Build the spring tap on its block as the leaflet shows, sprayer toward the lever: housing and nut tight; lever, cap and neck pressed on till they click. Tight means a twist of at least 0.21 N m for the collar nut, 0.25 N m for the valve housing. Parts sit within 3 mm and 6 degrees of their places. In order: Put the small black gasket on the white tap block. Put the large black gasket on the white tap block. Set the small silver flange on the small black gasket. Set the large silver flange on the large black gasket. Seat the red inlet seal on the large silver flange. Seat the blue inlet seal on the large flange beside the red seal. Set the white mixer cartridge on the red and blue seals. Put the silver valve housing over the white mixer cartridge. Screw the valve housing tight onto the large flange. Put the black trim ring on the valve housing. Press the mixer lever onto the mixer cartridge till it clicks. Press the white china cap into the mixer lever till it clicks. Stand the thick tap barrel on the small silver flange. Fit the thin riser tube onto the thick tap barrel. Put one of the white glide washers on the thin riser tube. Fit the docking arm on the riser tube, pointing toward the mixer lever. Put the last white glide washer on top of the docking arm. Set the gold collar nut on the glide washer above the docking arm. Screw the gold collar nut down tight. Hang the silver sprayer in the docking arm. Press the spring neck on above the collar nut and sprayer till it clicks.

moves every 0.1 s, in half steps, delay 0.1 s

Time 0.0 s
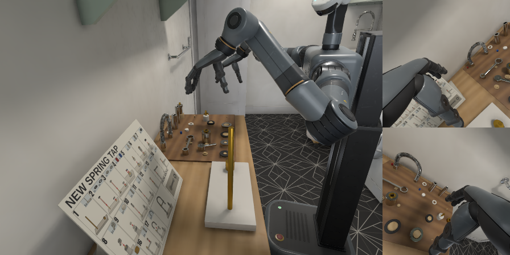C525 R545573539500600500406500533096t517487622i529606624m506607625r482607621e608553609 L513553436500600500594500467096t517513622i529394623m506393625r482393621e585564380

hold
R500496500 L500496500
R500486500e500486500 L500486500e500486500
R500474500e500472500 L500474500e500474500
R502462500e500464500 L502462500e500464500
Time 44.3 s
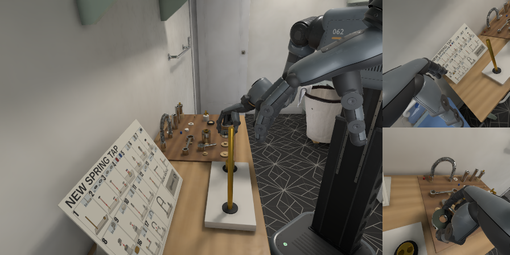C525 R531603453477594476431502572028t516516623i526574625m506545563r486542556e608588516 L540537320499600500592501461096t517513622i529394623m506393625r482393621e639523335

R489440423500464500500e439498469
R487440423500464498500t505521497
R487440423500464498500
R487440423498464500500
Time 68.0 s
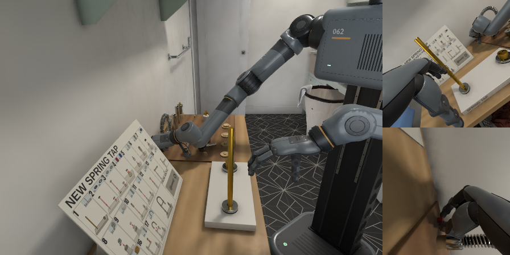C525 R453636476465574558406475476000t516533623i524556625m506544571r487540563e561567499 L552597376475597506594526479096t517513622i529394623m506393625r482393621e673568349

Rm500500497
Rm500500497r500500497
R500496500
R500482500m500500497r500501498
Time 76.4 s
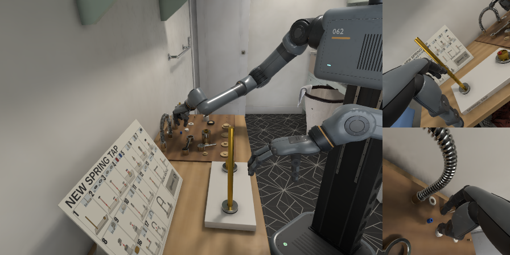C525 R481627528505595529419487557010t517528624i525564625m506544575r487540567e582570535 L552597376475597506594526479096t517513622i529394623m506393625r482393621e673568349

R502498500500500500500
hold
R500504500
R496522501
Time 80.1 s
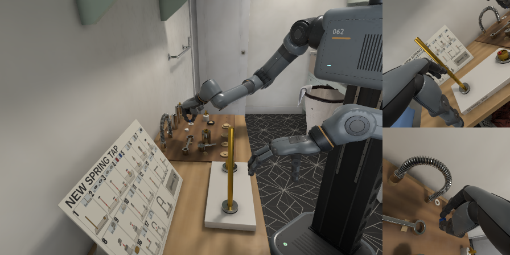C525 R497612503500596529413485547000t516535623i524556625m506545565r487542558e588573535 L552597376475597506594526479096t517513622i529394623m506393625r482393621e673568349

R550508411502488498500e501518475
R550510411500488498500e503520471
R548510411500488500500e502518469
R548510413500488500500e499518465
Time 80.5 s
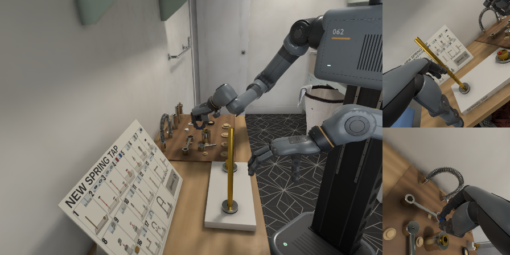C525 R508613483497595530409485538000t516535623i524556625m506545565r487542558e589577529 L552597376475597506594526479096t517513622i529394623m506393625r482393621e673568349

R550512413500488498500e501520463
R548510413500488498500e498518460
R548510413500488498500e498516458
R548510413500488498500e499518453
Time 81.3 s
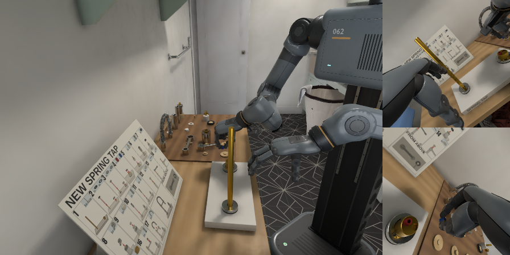C525 R529617444492595529403485521000t516535623i524556625m506545565r487542558e588584509 L552597376475597505594526479096t517513622i529394623m506393625r482393621e673568349

R515530473
R506520491498498500500
hold
hold
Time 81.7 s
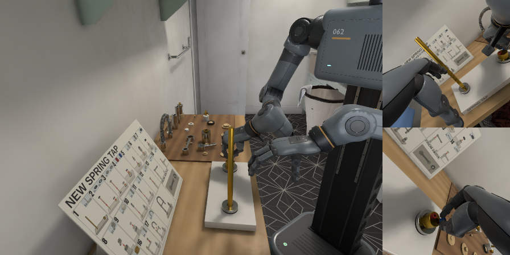C525 R533622439491595528403486518000t516535623i524556625m506545565r487542558e589585507 L552597376475597506594526479096t517513622i529394623m506393625r482393621e673568349

hold
R499500496504500501500
R499502494509500502500
R501504494511500504500
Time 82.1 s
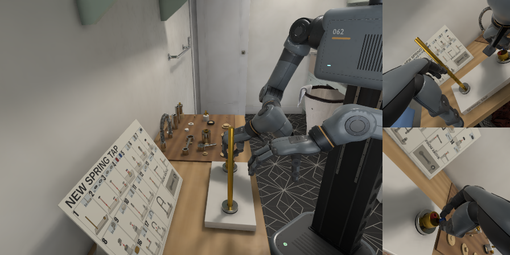C525 R532622438490595530403485517000t516535623i524556625m506545565r487542558e589585506 L552597376475597506594526479096t517513622i529394623m506393625r482393621e673568349

R501504496511500504500
R499502494511500504500
R501502494511500504500
hold
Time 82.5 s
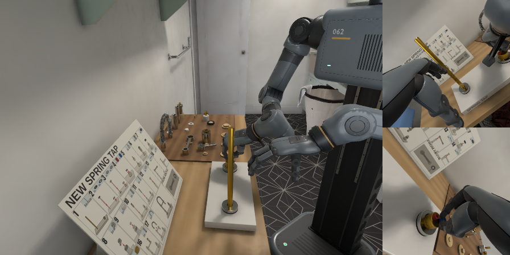C525 R532622437487592538403480516000t516535623i524556625m506545565r487542558e587585502 L552597376475597506594526479096t517513622i529394623m506393625r482393621e673568349

hold
hold
R502498500501500506500
R502498500500500510500
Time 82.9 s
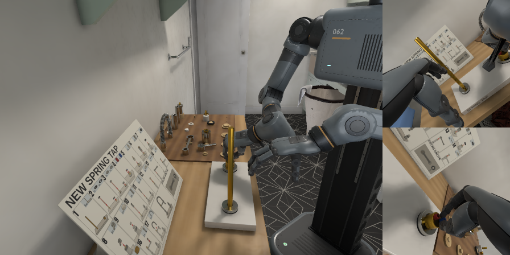C525 R533622437486591540404479515000t516535623i524556625m506545565r487542558e587585502 L552597376475597506594526479096t517513622i529394623m506393625r482393621e673568349

R504498499500500512500t503506499
R504496499501500514500t503505499i500495498e510504500
R504496499501500514500t503503500i500497499m500500501r500500501
R504496499500500512500t502504499m500499502e514504499
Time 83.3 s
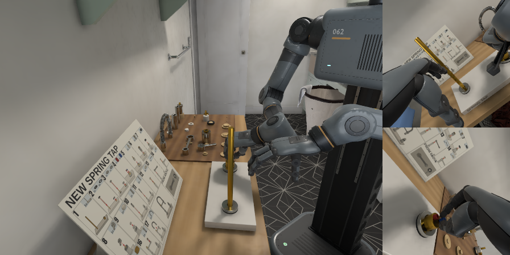C525 R533621437477589540406469515000t517534624i524556625m506545565r487542558e589586502 L552597376475597506594526479096t517513622i529394623m506393625r482393621e673568349

Rt501504499r500499502
Rm500499502
hold
hold
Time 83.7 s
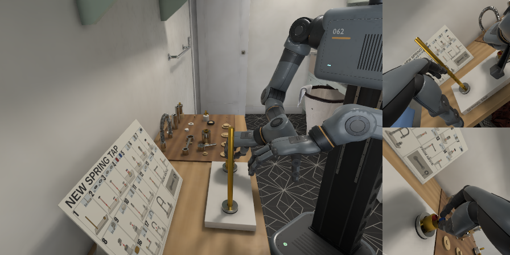C525 R533621437474588540408465515000t518534624i524556625m506544568r487541560e590586502 L552597376475597506594526479096t517513622i529394623m506393625r482393621e673568349

R500502500501500496500e507504495
R500502500503500493500e513506491
R498502500504500491500e512504489
R498502500504500489500
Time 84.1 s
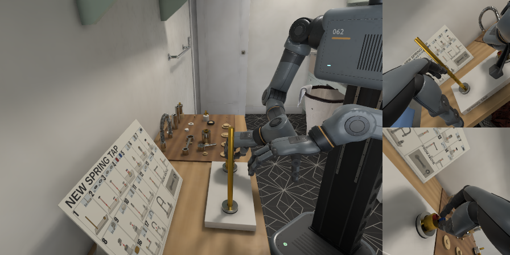C525 R533621437477588542406468515000t517534624i524556625m506544568r487541560e592587500 L552597376475597506594526479096t517513622i529394623m506393625r482393621e673568349

R498504500504500491500e512504488
R498504500505500493500
R500502500503500493500
hold
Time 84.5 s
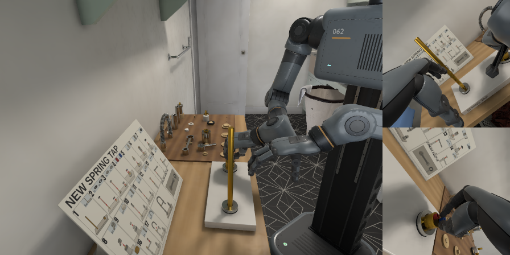C525 R533622437483588545404474514000t517535623i524556625m506544568r487541560e593587498 L552597376475597506594526479096t517513622i529394623m506393625r482393621e673568349

hold
R500500502498500502500
R500502502495500505500
R502502502495500505500
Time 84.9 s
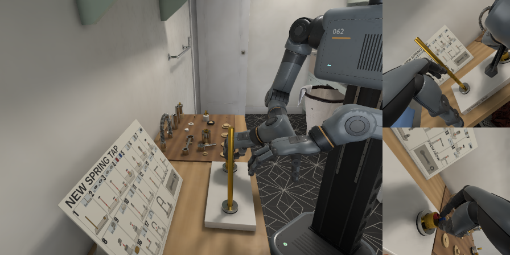C525 R533622437483588544404474514000t517534623i524556625m506544568r487541560e594587499 L552597376475597506594526479096t517513622i529394623m506393625r482393621e673568349

R502502502496500503500
Rt501504499i500496498r500500501
R500504500498500500500i500495498
Rt501505499i500494498m500501499r500500499
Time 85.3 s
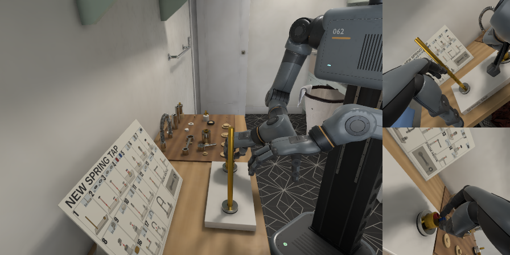C525 R533622437481589541405473515000t517535623i524556625m506544568r487541561e594588500 L552597376475597506594526479096t517513622i529394623m506393625r482393621e673568349

Ri499493498r500501498
Rt502505499m500501498
Rm500500498
Rr500500499
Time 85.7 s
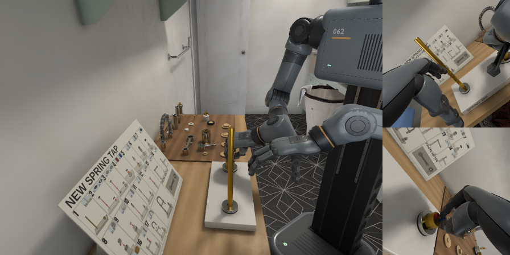C525 R533622437481589541405473515000t516536623i524556625m506545567r487542559e594588500 L552597376475597506594526479096t517513622i529394623m506393625r482393621e673568349

R498498502
R498492502
R500492500t502505499i500495498
Rt502503499i500497499m500500501r500500501
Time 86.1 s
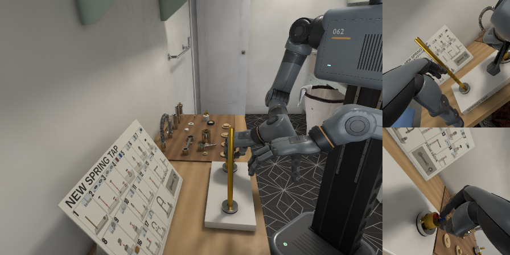C525 R533621437481589541405473515000t516535623i524555625m506544566r487542558e594588500 L552597376475597506594526479096t517513622i529394623m506393625r482393621e673568349

Rm500500502
Rr500499502
Rt501504499m500500502
R498500500501500494500
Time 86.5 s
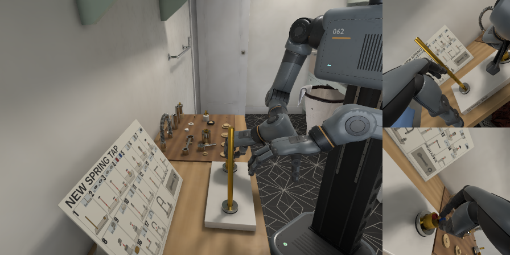C525 R533621437481589541405473515000t517534623i524556625m506544567r487541560e594588500 L552597376475597506594526479096t517513622i529394623m506393625r482393621e673568349

R498498500502500489500
R498498498502502487500
R496500499502502487500
R496500499501500485500
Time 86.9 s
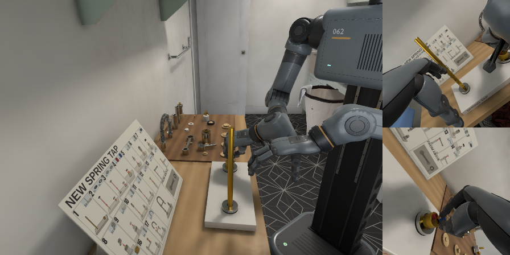C525 R533621437488590542403480515000t517534624i524556625m506544568r487541560e593587497 L552597376475597506594526479096t517513622i529394623m506393625r482393621e673568349

R498500500501500485500
R498500500502500487500
R496500499500500488500
R496498499500500488500
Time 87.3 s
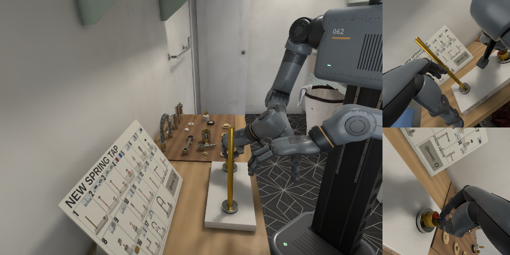C525 R533621437498590543402490515000t517534624i524556625m506544568r487541560e593587495 L552597376475597506594526479096t517513622i529394623m506393625r482393621e673568349

R498500498502500487500
R498500498501500485500
R498498500501500485500
R498500500502500487500
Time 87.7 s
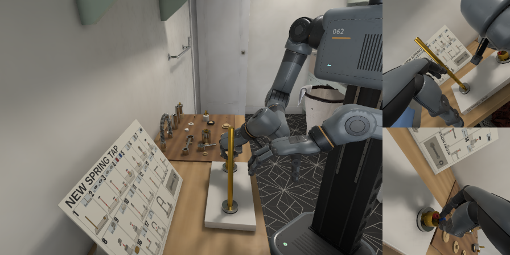C525 R532621436507590544401501515000t517534624i524556625m506544568r487541560e591587493 L552597376475597506594526479096t517513622i529394623m506393625r482393621e673568349

R496500499502500487500
R496500499502500487500
R498500498502500487500
R498500500502500487500
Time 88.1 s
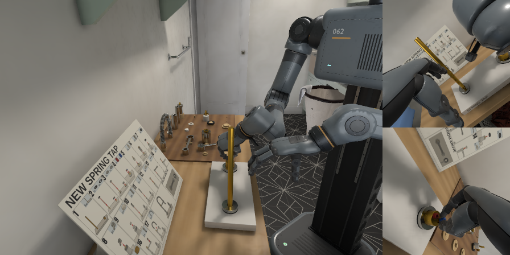C525 R532621436516588545402510515000t517534624i524556625m506544568r487541560e590586490 L552597376475597506594526479096t517513622i529394623m506393625r482393621e673568349

R498500500501500485500
R496500501501500485500
R496500499502500487500
R498500498500498488500
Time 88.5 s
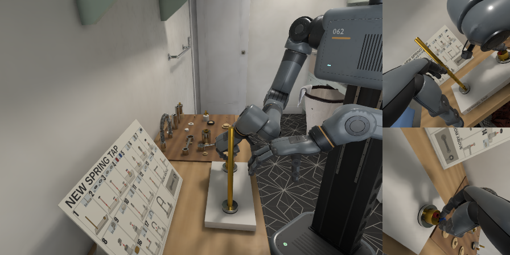C525 R531621436525585547403520515000t517534624i524556625m506544568r487541560e588585487 L552597376475597506594526479096t517513622i529394623m506393625r482393621e673568349

R498500498500498488500
hold
R500500500
hold
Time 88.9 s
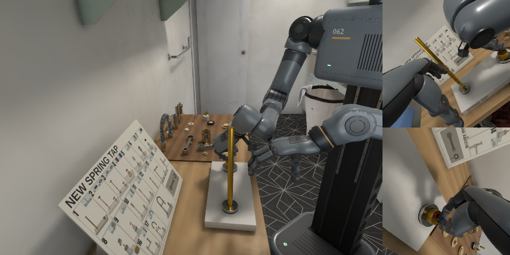C525 R531621436530583547405527514000t517534624i524556625m506544568r487541560e587585486 L552597376475597506594526479096t517513622i529394623m506393625r482393621e673568349

hold
R500498500501500506500
R502498502502502510500
R502500502500502512500
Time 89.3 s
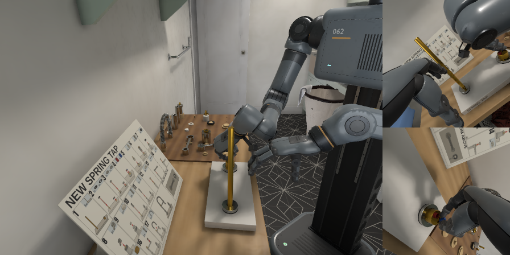C525 R531621436527584547404523515000t517534624i524556625m506544568r487541560e588585487 L552597376475597506594526479096t517513622i529394623m506393625r482393621e673568349

R502500502500500512500
R504500501500500512500
R504500501500500512500
R502500500500500512500
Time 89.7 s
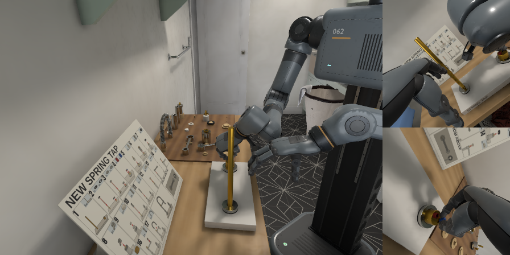C525 R532621436519586547402514515000t517534624i524556625m506544568r487541560e589586489 L552597376475597506594526479096t517513622i529394623m506393625r482393621e673568349

R502500500501500514500
R504500501501500514500
R502500502500500512500
R502500502500500512500
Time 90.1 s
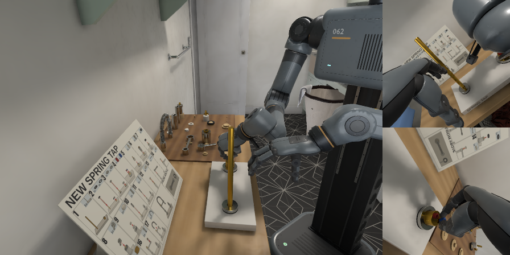C525 R532621436510587547401503515000t517534624i524556625m506544568r487541560e591586491 L552597376475597506594526479096t517513622i529394623m506393625r482393621e673568349

R504500501500500512500
R502500502502500512500
R502500500502500512500
R502500500501500514500
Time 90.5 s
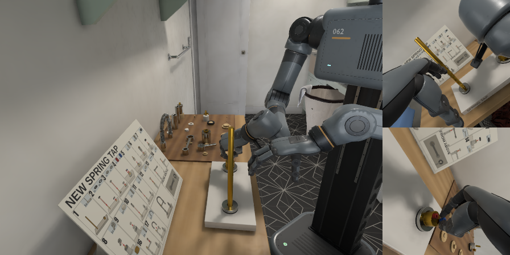C525 R532621436502588548401494515000t517534624i524556625m506544568r487541560e592587493 L552597376475597506594526479096t517513622i529394623m506393625r482393621e673568349

R502500502501500514500
R504500501500500512500
R504500501500500512500
R504500501500500512500
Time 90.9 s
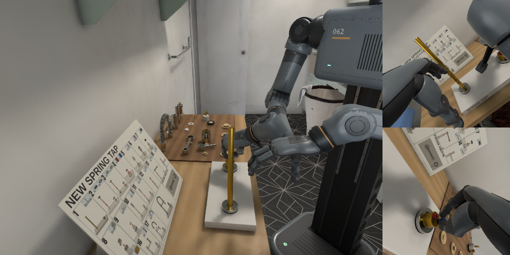C525 R533621437493587548403484515000t517534624i524556625m506544568r487541560e592587494 L552597376475597506594526479096t517513622i529394623m506393625r482393621e673568349

R502502502500500512500
R502502502500500512500
R502500502500498512500e509504504
R502500500
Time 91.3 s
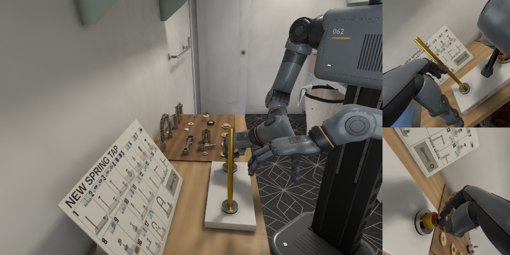C525 R533621437484586548404474515000t517534624i524556625m506544568r487541560e594588496 L552597376475597506594526479096t517513622i529394623m506393625r482393621e673568349

R500500500500500502500
hold
hold
R500502500496500501500
R502502500492500500500
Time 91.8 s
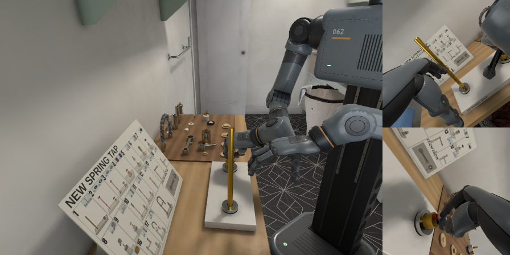C525 R533621437483587547405474515000t517534624i524556625m506544568r487541560e594588496 L552597376475597506594526479096t517513622i529394623m506393625r482393621e673568349

R502502500492500500500
R500504500492500502500
R500502500494500501500
hold
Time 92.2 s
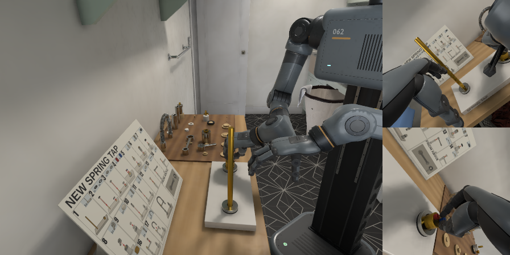C525 R533622437483589542405474517000t517534623i524556625m506544568r487541560e596588497 L552597376475597506594526479096t517513622i529394623m506393625r482393621e673568349

hold
R500502500
hold
hold
